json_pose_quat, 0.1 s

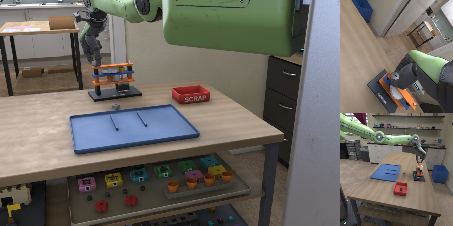R 714 -398 989, -15 -12 -98, 95 -29 -12, 10, tips 15 29 124, 16 65 125, 7 44 67, -10 40 59. Base. Camera -135 445 1245, 51 -78 -36, -84 -54 -1
{"arm": {"position": [0.714, -0.398, 0.989], "rotation": [0.000, 0.797, 0.596, -0.097], "gripper": 0.010, "thumb": [0.015, 0.029, 0.124], "index": [0.016, 0.065, 0.125], "middle": [0.007, 0.044, 0.067], "ring": [-0.010, 0.040, 0.059]}, "base": [0.000, 0.000, 0.000]}

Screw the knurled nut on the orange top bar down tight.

{"arm": {"position": [0.713, -0.400, 0.990], "rotation": [-0.062, 0.899, 0.434, -0.006], "gripper": 0.000, "thumb": [0.016, 0.042, 0.121], "index": [0.017, 0.053, 0.122], "middle": [0.007, 0.044, 0.065], "ring": [-0.010, 0.041, 0.057]}}
